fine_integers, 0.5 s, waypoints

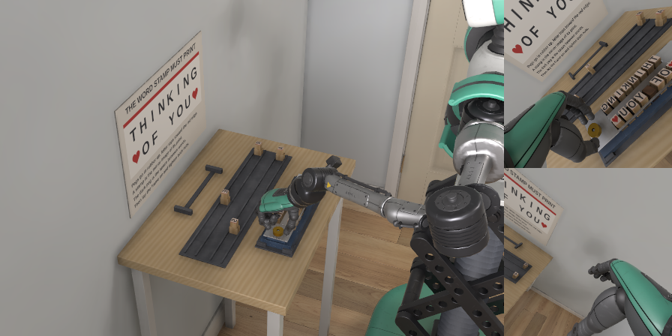R 441 -179 1278, 0 0 -100, 100 0 0, 96, tips 15 -12 123, 21 106 124, 4 106 125, -13 107 122, -28 104 102. L 426 337 898, 1 0 -100, -98 19 -1, 30, tips 14 -25 124, 24 -69 125, 6 -69 125, -10 -41 66, -21 -39 59. Base. Camera 45 1426 1939, 30 -74 -60, -92 -38 0
44138,-17870,127774,-22197,-22220,-20,9600,1496,-1203,12307,2111,10565,12424,395,10633,12532,-1254,10669,12162,-2815,10436,10223,42628,33724,89834,-19997,24151,-92,2967,1438,-2469,12411,2410,-6928,12531,596,-6945,12504,-992,-4064,6593,-2109,-3941,5937,0,0,0

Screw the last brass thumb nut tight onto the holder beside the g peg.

44161,-17886,127766,-22197,-22221,-24,9600,1492,-1200,12307,2112,10562,12425,393,10631,12533,-1256,10666,12164,-2816,10434,10224,42747,33670,89880,-28754,12072,-63,2985,1453,-2518,12414,2412,-6933,12529,596,-6942,12551,-995,-4066,6610,-2161,-3957,5942,-17,4,0
